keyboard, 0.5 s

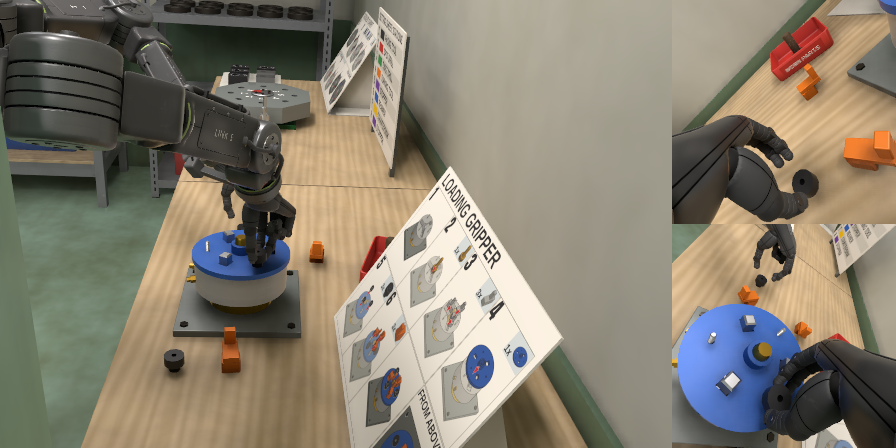R -84 468 871, -5 98 -18, 33 19 93, 22, tips 12 23 104, 20 57 105, 5 57 104, -8 34 50, -17 34 46. L -139 536 1150, 0 100 0, -100 0 -7, 34, tips 12 -16 104, 19 -62 105, 5 -63 105, -8 -34 55, -18 -33 50. Base. Camera 1447, 3 43 90, 100 -7 0

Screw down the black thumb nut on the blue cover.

R> e62 x15 ring -1 1 -2 little 0 0 -1
